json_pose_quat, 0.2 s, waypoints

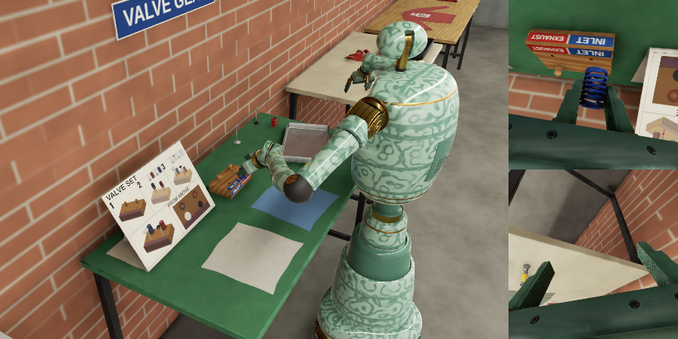R 486 -597 182, 41 -28 -87, 57 82 0, 110. L 481 335 139, 70 -5 -71, 8 100 0, 29. Base. Camera -530 1513 1151, 53 -65 -54, -78 -63 0
{"right": {"position": [0.486, -0.597, 0.182], "rotation": [0.244, 0.289, 0.922, -0.078], "gripper": 0.110}, "left": {"position": [0.481, 0.335, 0.139], "rotation": [0.379, 0.035, 0.925, -0.015], "gripper": 0.029}, "base": [0.000, 0.000, 0.000]}

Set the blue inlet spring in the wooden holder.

{"right": {"position": [0.487, -0.597, 0.181]}, "left": {"position": [0.503, 0.334, 0.136], "gripper": 0.018}}
